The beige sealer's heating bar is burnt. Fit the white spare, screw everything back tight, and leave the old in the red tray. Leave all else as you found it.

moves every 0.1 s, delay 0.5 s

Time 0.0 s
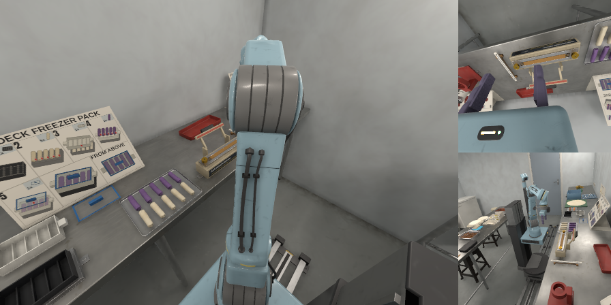C539 R522573389500600499433500425072e514525307

hold
B500497500
B500489500
B500477500
B501466500
B501456500
B500448501
B501441501
B501438500
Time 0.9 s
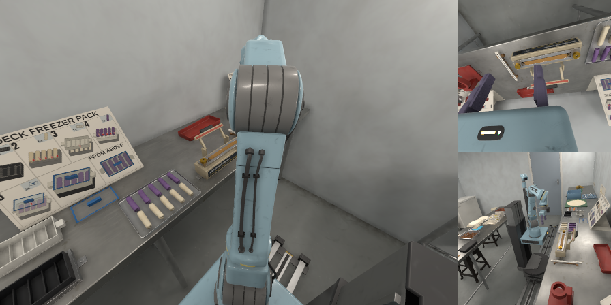C539 R522572389500600500433500425072e513525305

B501436500
B501436501
B500438501
B501442500
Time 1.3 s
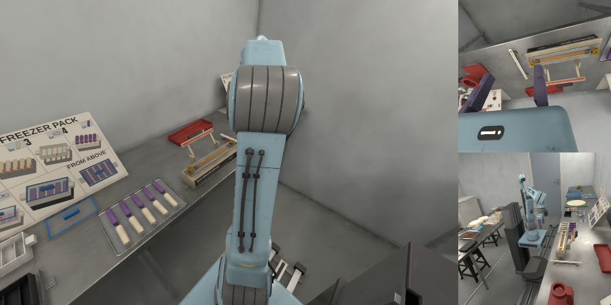C539 R522573389500600499433500425072e512525304

B501448500
B500456500
B500466500
B500475500
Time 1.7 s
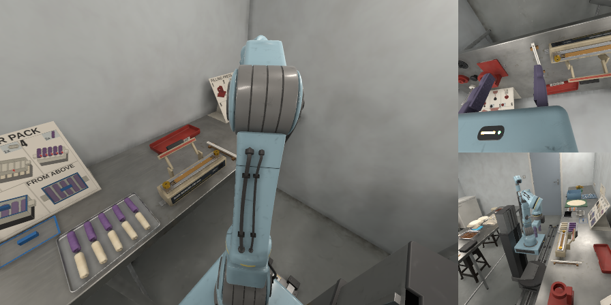C539 R522572389500600500433500425072e512525305

B500487501
hold
hold
hold
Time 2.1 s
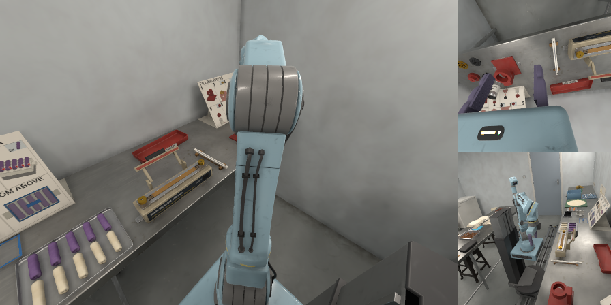C539 R522573389500600499433500425072e513525305

hold
hold
R497502499500506500468
R493505498500514500500
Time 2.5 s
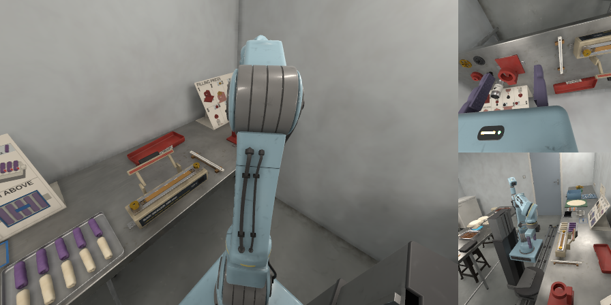C539 R522573389500600499433500425072e514525307

R487510497500526500500
R482514497500535500500
R479515496500540500500
R479515495500541501500
R479515495500542501500
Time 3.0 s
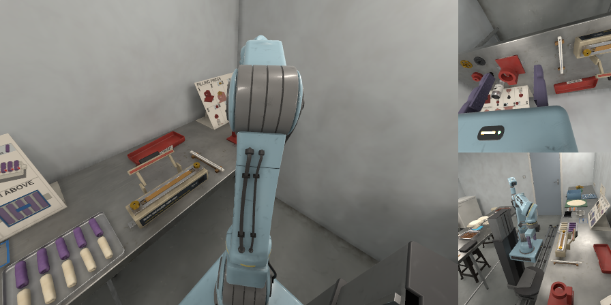C539 R520574388500600499426500432063e513525306

R479515496500541500500
R480515496500541500500
R480516496500541500500
R479516495499541500500
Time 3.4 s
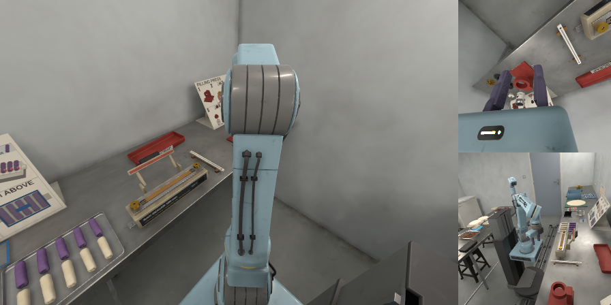C539 R513579387500600499403500475040e511524304

R479515495499541501500
R479515495500542501500
R480515496500541500500
R479515496500541500500
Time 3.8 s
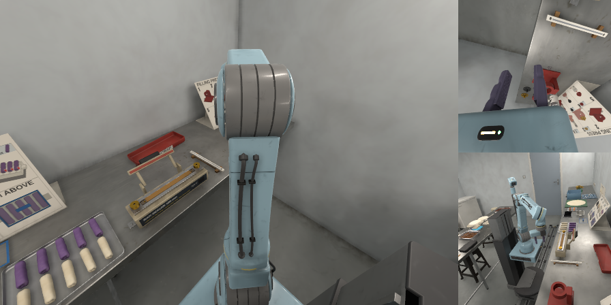C539 R503587384500600500409500542040e508524303

R479515496500541500500
R480515495500541500500
R480516495499541501500
R479515496500541501500
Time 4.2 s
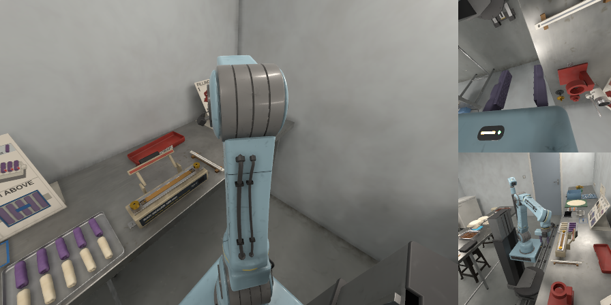C539 R494593382500600500451500587040e506524303

R479515496500541500500
R479515495500542500500
R479516495500542501500
R481514496500539501500
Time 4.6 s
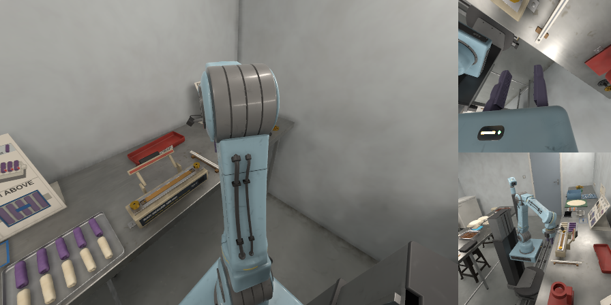C539 R486599380500600500503500600040e503524303

R485510497500530500500
R491507498500519500500
R496503499
R499501500500502501500
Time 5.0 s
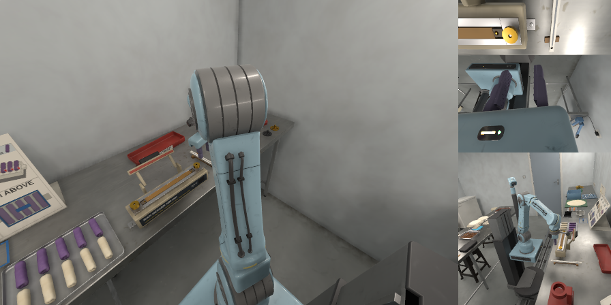C539 R475607378500600500567500575040e499525305

hold
R500500500500500500500
hold
hold
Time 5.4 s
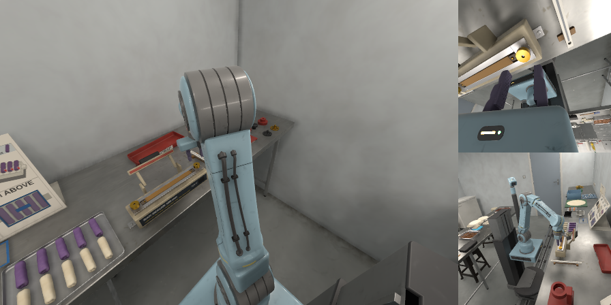C539 R471610377500600500586500550040e497526306

hold
hold
hold
R500507500
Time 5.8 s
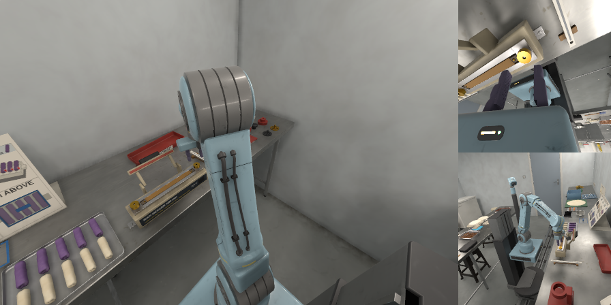C539 R471610377500600500586500550040e497526306

R499516500
R498524501
R498527500
R497521499
R497510498
R498503499
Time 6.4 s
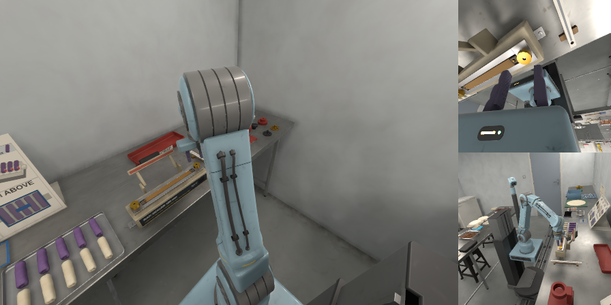C539 R471614377500600500586500550040e496526307

hold
hold
R500500500500500500460
hold
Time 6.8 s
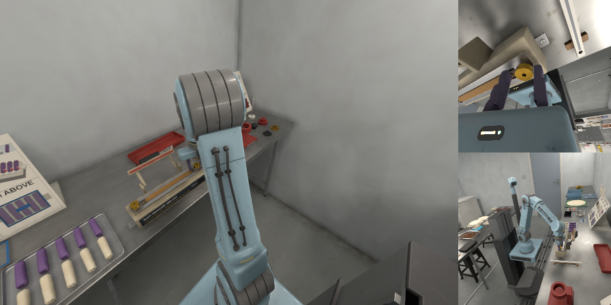C539 R469622377500600500586500550040e493528310

hold
hold
R501500500
hold
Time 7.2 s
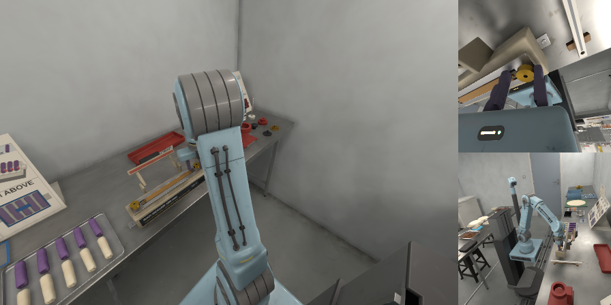C539 R469622377500600500586500550039e493528311

hold
hold
R500500502500485500500
R499500503500468499500
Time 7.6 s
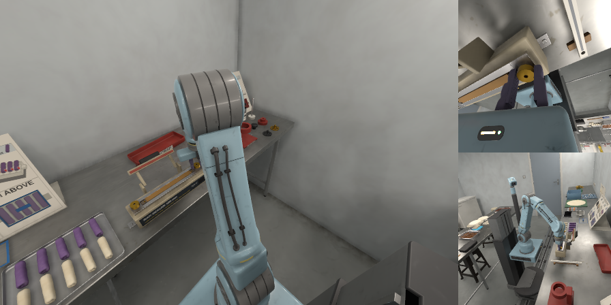C539 R469622377500600500587500550025e493528311

R497500504500456499500e506501507
R496500504500450500500
R495500503501447500500
R494500502501446500500
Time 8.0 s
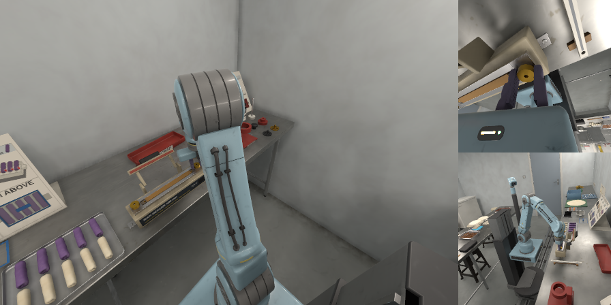C539 R469622377500600500582500557025e493528311

R494500501501446499500
R494500500501445499500
R494500498501445500500
R495500497500444500500
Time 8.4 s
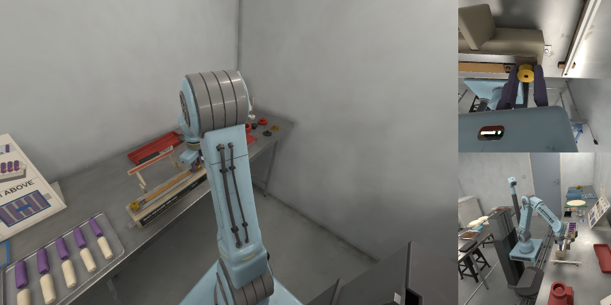C539 R467622378500600500525500597025e496528313

R495500496500445500500e509500502
R496500495500445500500
R497500494500446500500
R499500494501447500500
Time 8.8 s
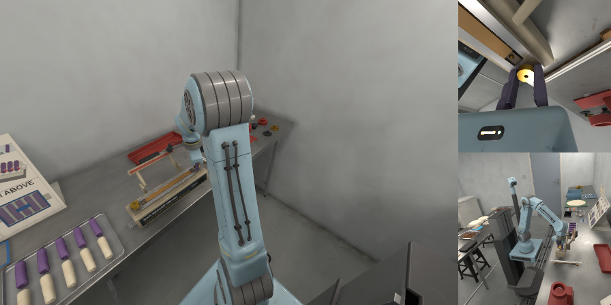C539 R465622378500600500446500584025e497528315

R500500494501448500500
R501501494500446499500
R502501494500446499500
R503501494500447499500e510499500
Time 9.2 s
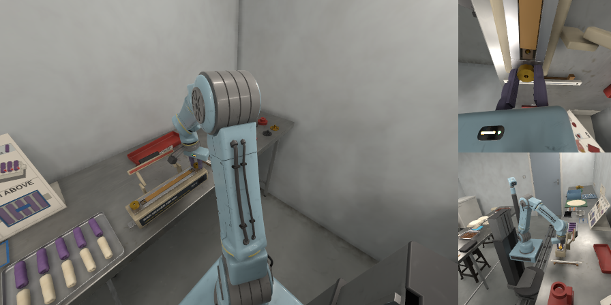C539 R463622376500600500402500518025e500528316

R504501495500449500500e511499501
R505501496500450500500e509500501
R505501497500449499500e509500501
R506501498500450499500
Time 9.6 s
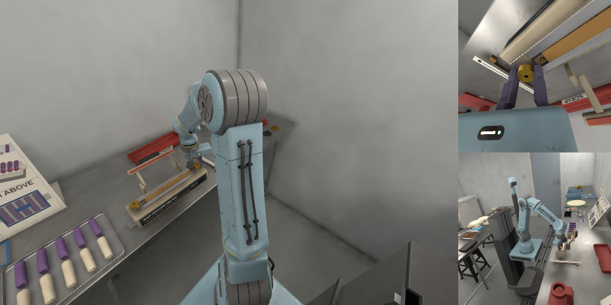C539 R464622373500600500425500434025e503528315

R506501499500449500500
R506501500500449500500
R506501501500449500500
R505501502500448499500
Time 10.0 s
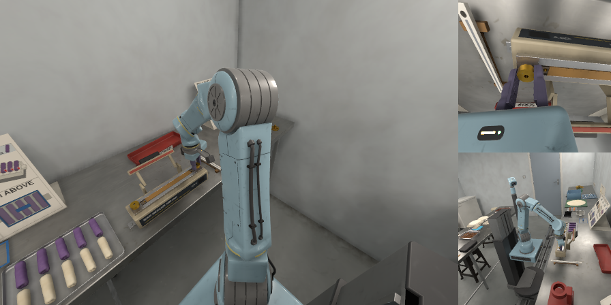C539 R466622372500600500490500400025e507528315

R504502502500455499500
R503502502499464500510e511504509
R502502501499479500500
hold
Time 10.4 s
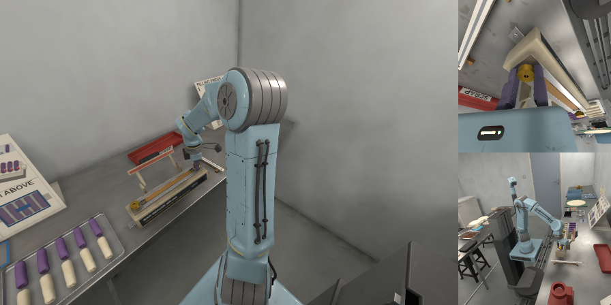C539 R468622372500600500562500421025e512528317

R500500500500498499500
hold
hold
R500500497500516500500
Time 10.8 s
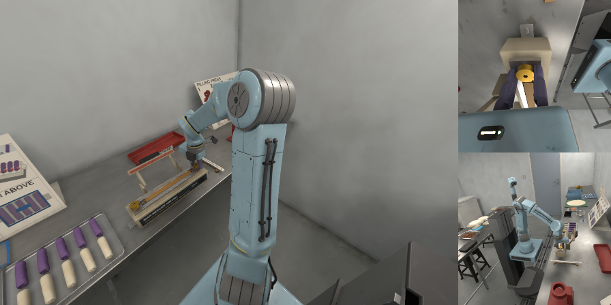C539 R469622373499600500589500455035e515529319

R500500495500533500500
R498499494501543500500
R495500496501547501500
R493499496500551501500
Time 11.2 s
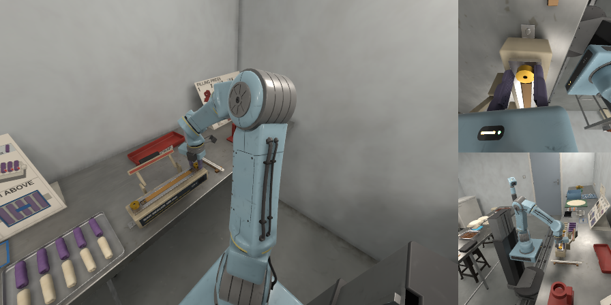C539 R470622373500600500589500455035e515530320

R493500498500550500500
R493500500500550500500
R493500501500551500500
R493499502500551500500
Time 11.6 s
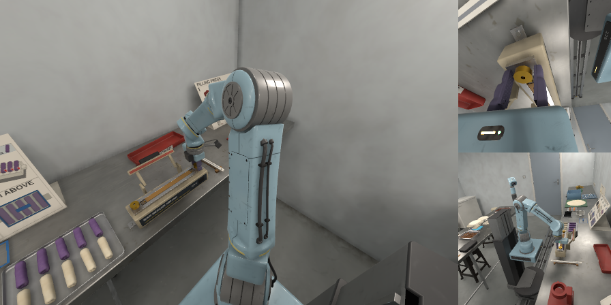C539 R468622371500600500542500409035e511528316

R493499503500551500500
R494500504500551500500
R495501506500551500500e494502504
R496500507500552500500e495502504
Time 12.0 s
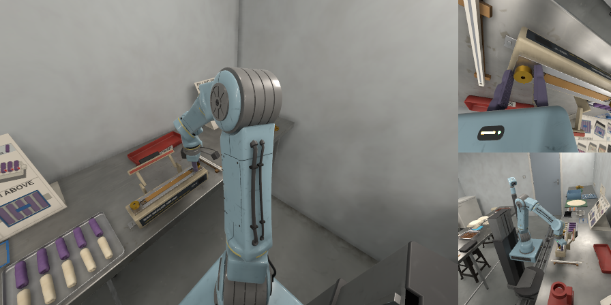C539 R465622371500600500468500405035e507527314

R498500507500553500500
R498500507500554500500
R500500508500554500500
R502500508500554501500
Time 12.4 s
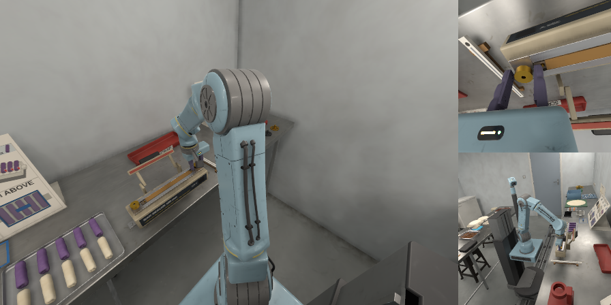C539 R463622373500600500416500445035e503528315

R504500507500556501500
R505500507500556500500
R506500505500555500500
R507500503500555500500
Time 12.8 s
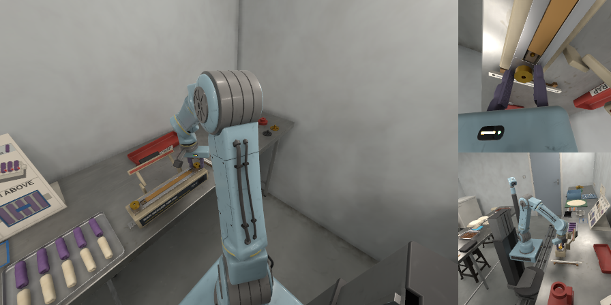C539 R462622376500600500405500532035e500529316

R508499502500555501500
R508500501500555501500
R509500499500556500500e499499496
R508500497500555500500
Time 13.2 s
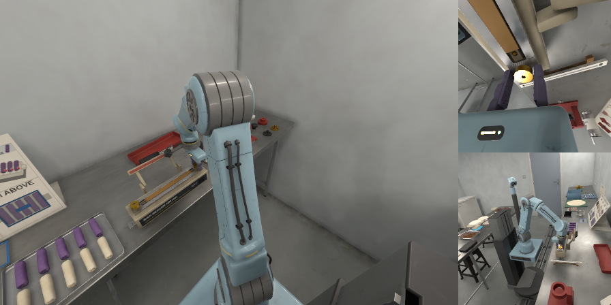C539 R465622379500600500460500592035e497529315

R507500496500552501500
R503500495500544501500
R500500495500533500465
R500500496500520500500
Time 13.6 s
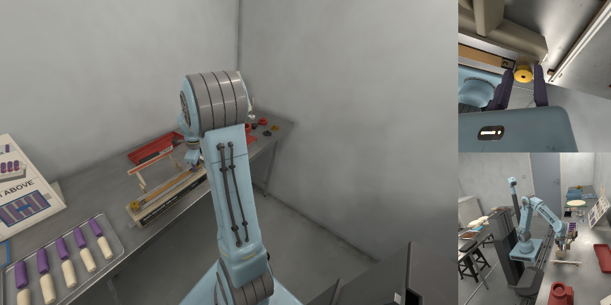C539 R468622379501600500541500591035e495528314

hold
hold
R500500500
hold
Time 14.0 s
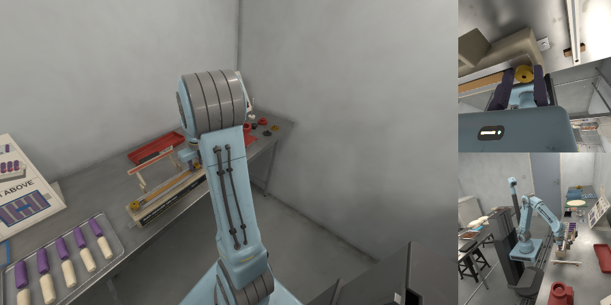C539 R469622377500600500583500556034e494528311

R500500500500498500500
R499500501500487500500
R498500502500472500500
R497500503500459500500
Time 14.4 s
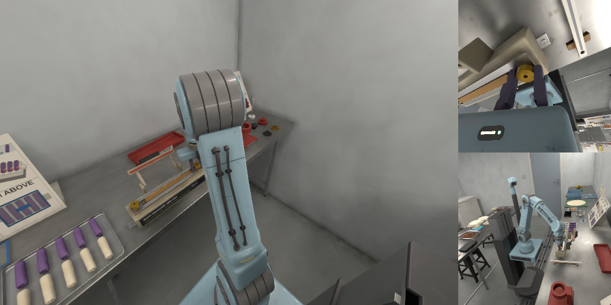C539 R469622377500600500587500550027e494528311

R496500503500451499500
R495500502500448499500
R494500501500448499500
R494500500500447499500e507501505
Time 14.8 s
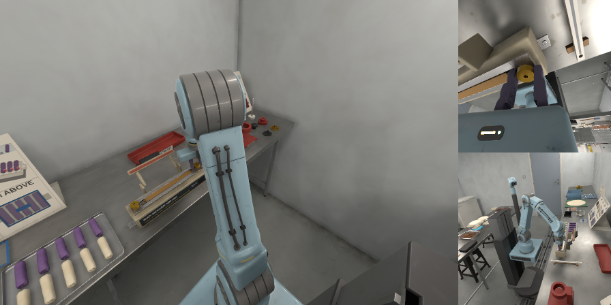C539 R469622377500600500575500566027e494528311

R494500499500445500500e508500505
R494500498500445500500e506500503
R495500496501444500500e506500502
R496500495501444500500
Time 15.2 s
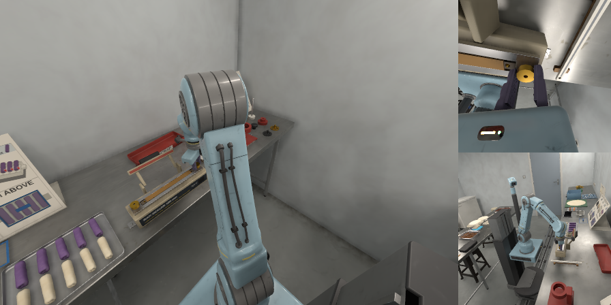C539 R467622378500600500509500600027e495528313

R497500495501445500500
R498500494501447500500
R499500494500447500500
R500500494500447499500
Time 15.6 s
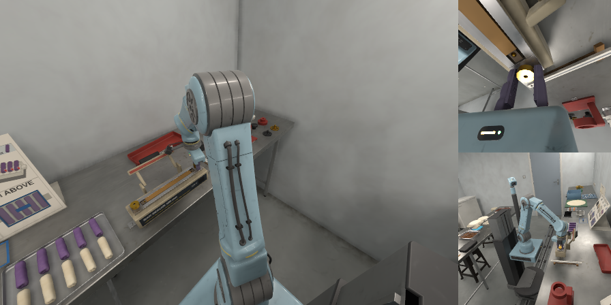C539 R464622377500600500425500566027e498529315

R501500494500447499500
R503500494500448499500
R504501495500448499500e510499500
R504501496501449499500e511500501
